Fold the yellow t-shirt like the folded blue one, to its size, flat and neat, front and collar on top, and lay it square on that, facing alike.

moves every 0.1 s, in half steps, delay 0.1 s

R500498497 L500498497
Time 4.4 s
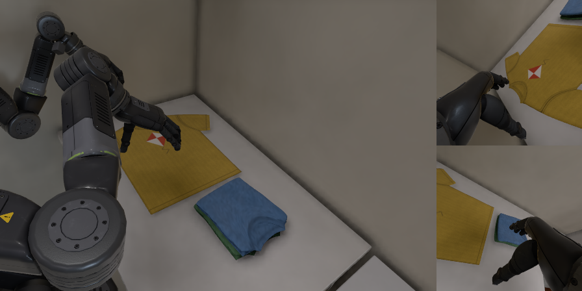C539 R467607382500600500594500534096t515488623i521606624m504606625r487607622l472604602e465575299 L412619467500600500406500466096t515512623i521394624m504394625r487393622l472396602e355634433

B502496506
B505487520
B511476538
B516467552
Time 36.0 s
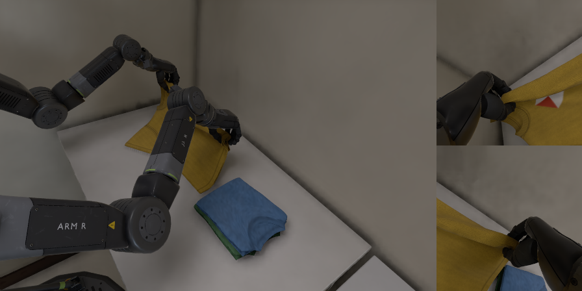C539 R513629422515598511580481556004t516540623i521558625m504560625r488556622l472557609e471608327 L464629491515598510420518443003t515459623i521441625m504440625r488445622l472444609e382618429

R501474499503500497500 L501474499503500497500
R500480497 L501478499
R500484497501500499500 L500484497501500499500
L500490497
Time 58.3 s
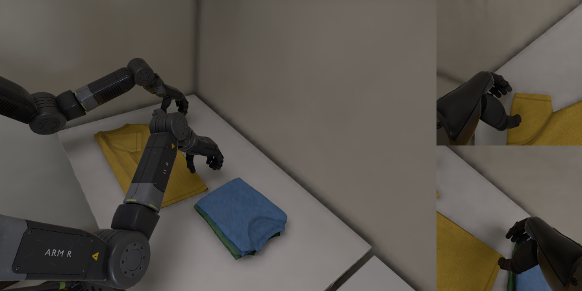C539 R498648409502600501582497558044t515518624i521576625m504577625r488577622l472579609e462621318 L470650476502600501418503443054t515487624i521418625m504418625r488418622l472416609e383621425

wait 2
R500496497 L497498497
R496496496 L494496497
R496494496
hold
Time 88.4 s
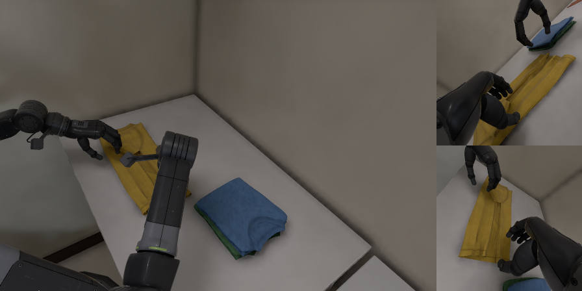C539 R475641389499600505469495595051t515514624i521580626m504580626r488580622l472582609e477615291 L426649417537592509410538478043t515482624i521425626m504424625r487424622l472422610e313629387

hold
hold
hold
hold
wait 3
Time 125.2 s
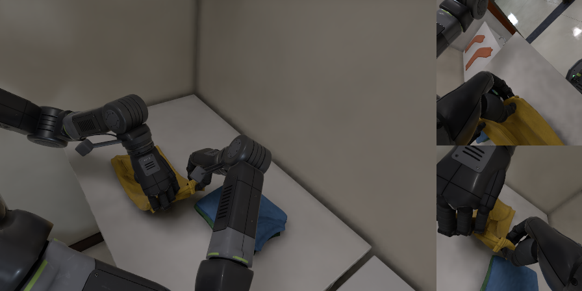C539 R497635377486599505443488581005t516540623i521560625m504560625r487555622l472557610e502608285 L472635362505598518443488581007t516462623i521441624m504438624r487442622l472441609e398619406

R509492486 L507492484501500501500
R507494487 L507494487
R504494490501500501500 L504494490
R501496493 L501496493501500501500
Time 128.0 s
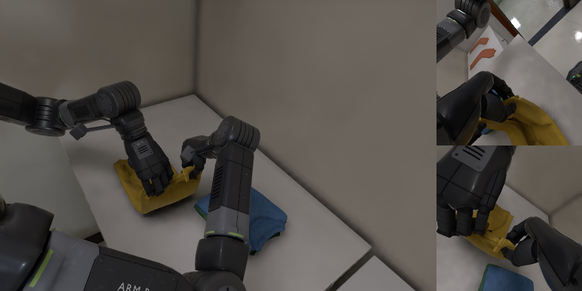C539 R491631386490599500443494582005t516540623i521560625m504560625r487555622l472557610e503607296 L466631371508599513443494582007t516462623i521441624m504438624r487442622l472441609e389617416

R476496530497500497500 L476496530497500497500
R477496528496500496500 L479496530496500499500
R477496528 L477496528494500497500
R479496530497500497500 L477496528496500496500
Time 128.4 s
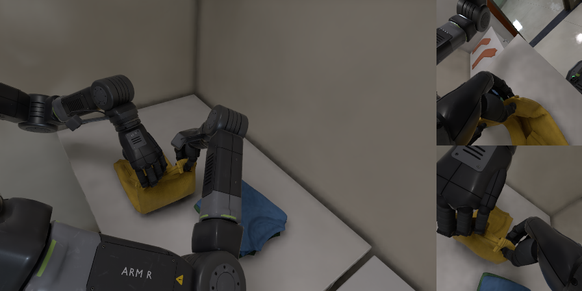C539 R487631393492600497443497582005t516540623i521560625m504560625r487555622l472557610e502606303 L462631377510599510443498582007t516462623i521441624m504438624r487442622l472441609e382617419

R477496528496500496500 L477498528496500496500
R477498528496500496500 L479502527496500499500t500495499
R479502527494500497500 L479504527494500497500
R480510525494500497500 L480508525496500496500
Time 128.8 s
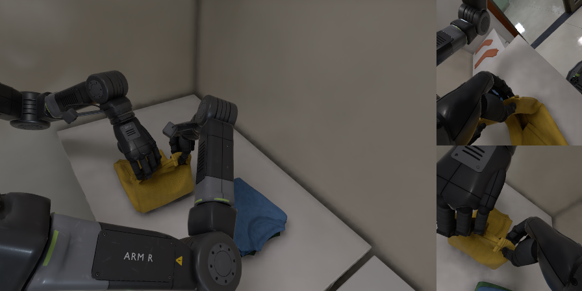C539 R483631399494600493443502582005t516540623i521560625m504560625r487555622l472557610e501605310 L458631383512599506443502582007t515461623i521441624m504438624r487442622l472441609e375617422

R481512524496500496500 L480514525496500496500i500504499m500502500r500501500
R481516524496500496500 L481516524494500497500t501495498
R481518524496500496500 L481518524494500497500l500501500
R481520524496500496500 L481520524496500496500r500501499
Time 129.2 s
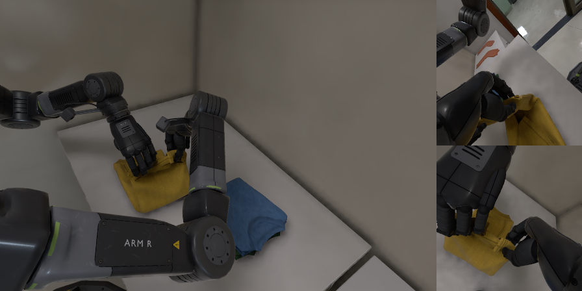C539 R479635404496599490443506582005t516540623i521560625m504560625r487555622l472557610e498605316 L454635388515599502443507582006t516461623i521441625m504438625r487443622l472441609e367618423

R481520524496500496500 L481522524496500496500m500502499
R483518523496500496500 L483520523496500496500
R483518523496500496500 L483520523494500497500
R483518523496500496500 L483518523494500497500
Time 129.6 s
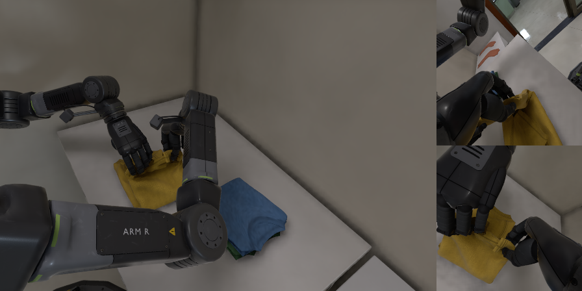C539 R476639409499599486443511581005t516540623i521560625m504560625r487555622l472557610e495605322 L451639393518598499443511581006t516461623i521441625m504439625r487443621l472442609e359618423

R484520521494500494500 L484520521494500497500
R483520520494500497500 L486520520496500496500
R484520518494500497500 L483522520496500496500
R484522518496500496500 L483522520496500496500
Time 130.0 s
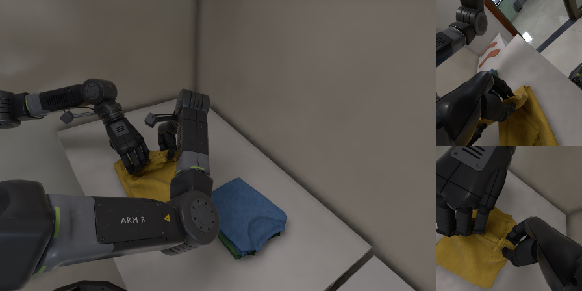C539 R473644413502598481443516581005t516540623i521560625m504560625r487555622l472557610e492605328 L448644398520598495444516581006t516461623i521441625m504439625r487443621l472442609e353619422

R484522518496500496500 L484524518494500497500
R486522520496500496500 L486522520496498496500
R484520521496500496500 L484522521496500496500
R483520520497500497500 L484522521497500497500
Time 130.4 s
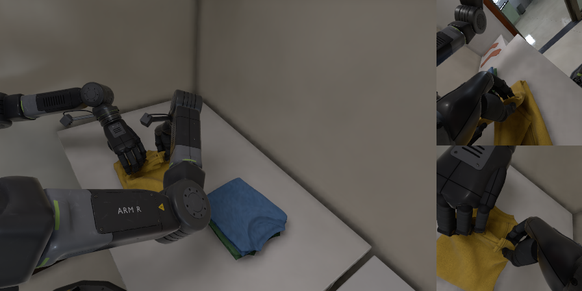C539 R469649418505597478444521580005t516540623i521560625m504560625r487555622l472557610e488604334 L444649403523597492444520580006t516461623i521441625m504439625r487443621l472442609e347619421

R484520518497500497500 L484520518496500499500
R486520517497500497500 L486518517497500497500
R486516517 L487516515497500497500
R489514514499500499500 L489516514
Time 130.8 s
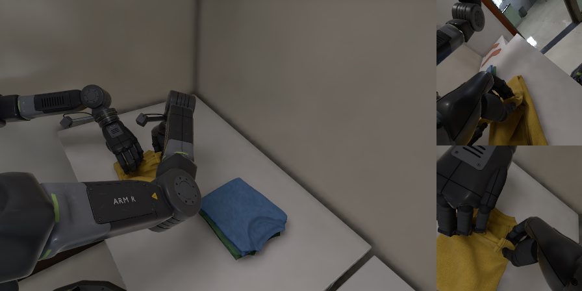C539 R466653422506597476444524580005t516540623i521560625m504560625r487555622l472557610e483604339 L442653407525596489444524580006t516461623i521441625m504439625r487443621l472442609e344619420

R490512513e490490518 L490514513499500499500
R491510511499500499500e493486518 L491512511499500499500
R493510510e496488516 L493510510
R493508507499500499500e496490513 L493508507
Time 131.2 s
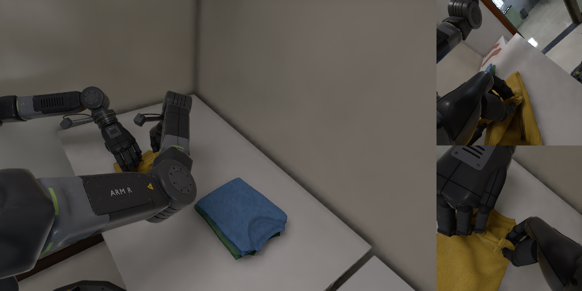C539 R465656425507596474444525579005t516539623i521560625m504560625r487555622l472557610e481601343 L440656410526596488444525579006t516461623i521441625m504439625r487443621l472442609e342619420

R494506506e497490511 L494506503499500499500
R496502504e499490507 L496502504
hold
hold
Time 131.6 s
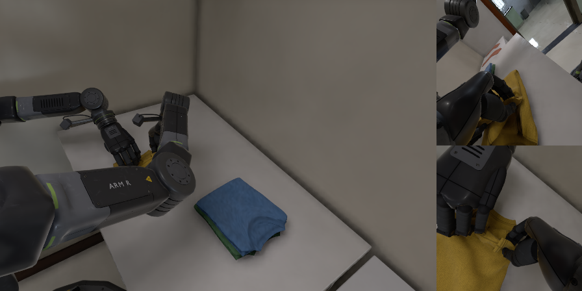C539 R464657426508596474444526579005t516539623i521560625m504560625r487555622l472557610e481600344 L439658411526596487445526579006t516461623i521441625m504439625r487443621l472442609e342619420

L500498497
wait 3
R501498496 L500498497
L501498496
R501498496
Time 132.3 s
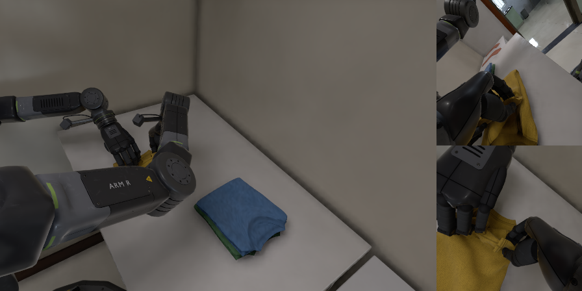C539 R464657426508596474444526579005t516539623i521560625m504560625r487555622l472557610e481600344 L439658411526596487445526579006t516461623i521441625m504439625r487443621l472442609e342619420

hold
hold
hold
Le504510490
Le510524473
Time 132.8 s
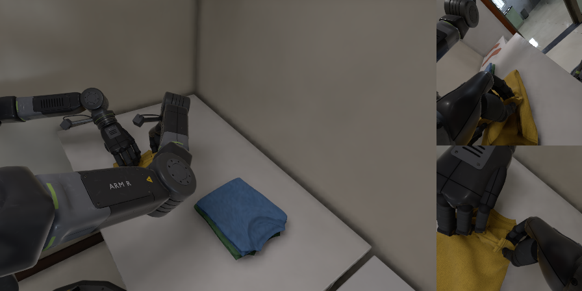C539 R464657426508596474444526579005t516539623i521560625m504560625r487555622l472557610e481600344 L439658411526596487445526579006t516461623i521441625m504439625r487443621l472442609e342619419

Le516536459
Le522538453
Le524538451
Le523528461
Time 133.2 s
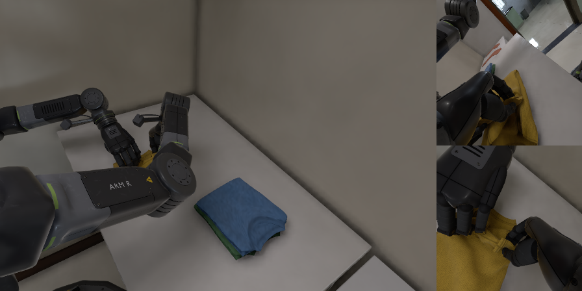C539 R464657426507596474444526579005t516539623i521560625m504560625r487555622l472557610e481600344 L439657411527595487445526579006t516461623i521441625m504439625r487443621l472442609e346627410

hold
hold
hold
L500498497501500501500
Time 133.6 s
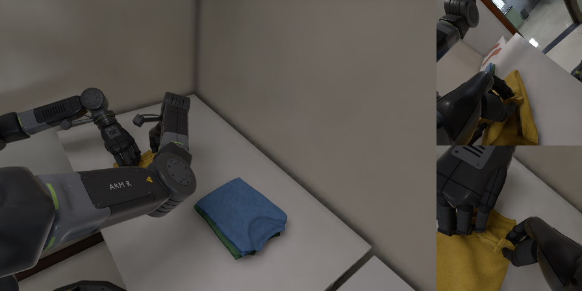C539 R464657426507596474444526579005t516539623i521560625m504560625r487555622l472557610e481600344 L439658411526596487445526579006t516461623i521441625m504439625r487443621l472442609e347629407

R500498497501500501500t500506498e509494497 L500498497503500503500
R500498497506500503500t500503499i500497499m500499499r500501500l500501500 L499500499504500504500t500498500i500503500r500499500l500499500
R500498497507500504500t499497500i499500500m500501500r500505500l500505500 L499500499506500503500t500504501i500498500m500499500r500495500l500495500
R499500499507500504500t499491501i500504500m500504500r500508499l500509500 L499498499507500504500t500509501i500496500m500497500r500492500l500492500
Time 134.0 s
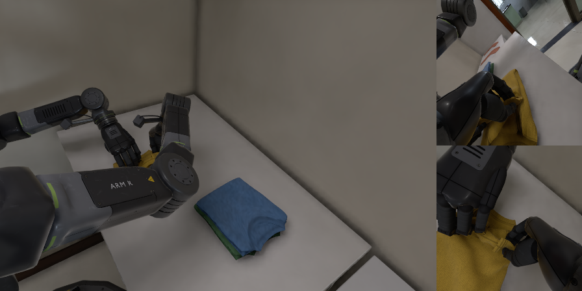C539 R464658426506597477444523580007t516538624i521560625m504561625r487557622l472559610e483600343 L439658411524596489444523580008t515463624i521440625m504438625r487442621l472440609e347629408

R499500499507500504500t499493501i500502501m500502501r500506500l500506500 L499498499508500506500t500507501m500499501r500495500l501494500
R497498500508500506500t500490500i500506500m500505500r500507500l500507500 L497498500508500506500t500508501i500494501m500496501r500494500l501494500
R497498500510500507500t500496500i500502500m500502500r500503500l500502500 L497498500508500506500t500504500i500497500m500498500r500497500l500497500
R497498500510500507500t500494500i500505500m500505500r500506500l500505500 L496498501510500507500t500505500i500495500m500495500r500495500l500495500
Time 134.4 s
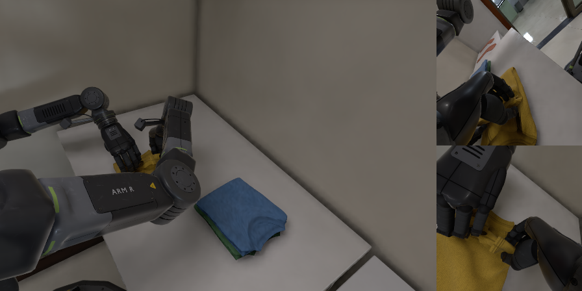C539 R463658427502598482443516581022t515528624i521565625m504565625r487565622l472567610e484602340 L438658411520598495443516581023t515472625i521434625m504435625r487434621l473432609e347628409

R497498500510500507500t500498500i500502500m500502500r500503500l500503500 L499498501510500507500t500501500i500499500m500499500r500499500l500498500
R499498501510500507500t500496500i500505500m500504500r500505500l500505500 L499498501511500506500t500504500i500496500m500496500r500496500l500496500
R497498500511500509500t500498500i500502500m500502500r500502500l500502500 L497496500513500507500t500502500i500498500m500498500r500498500l500498500
R496498501514500509500t500496500i500504500m500504500r500503500l500504500 L496496501513500510500t500504500i500496500m500496500r500496500l500496500
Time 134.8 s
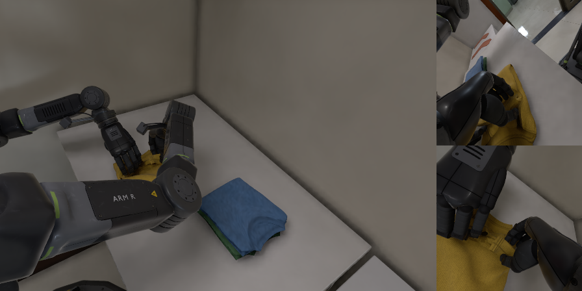C539 R462658428497599489443507582030t515524624i521569625m504569625r487570622l472572610e485604338 L437658413515599503443506582030t515476624i521431625m504431625r487430621l472428609e348627411

R496496501517500511500l500502500 L496496501514500511500t500502500i500498500r500498500l500498500
R497498503517500511500t500497500i500503500m500503500r500503500l500503500 L497496503517500511500t500504500i500497500m500497500r500497500l500497500
R496496504518500513500t500498500i500502500m500502500 L497496503518500513500t500502500
R493498504517500511500t500498500i500502500m500502500r500502500l500502500 L496496504517500511500t500502500i500498500m500498500r500498500l500498500
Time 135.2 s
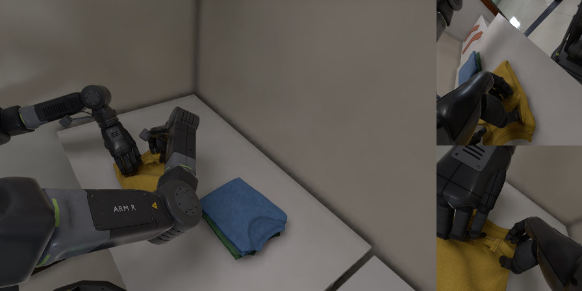C539 R461658429488599501443492582037t515521624i521573625m504573625r487573622l472575610e485608333 L436658414507599514443492582037t515479624i521427625m504427625r487427621l472425609e350626413

R494496506514500511500 L493496507515500510500
R493498507511500509500 L493496507511500509500t500501500l500499500
R494496508508500506500 L493498507508500506500
R491498508507500504500 L491498508507500504500e500500500
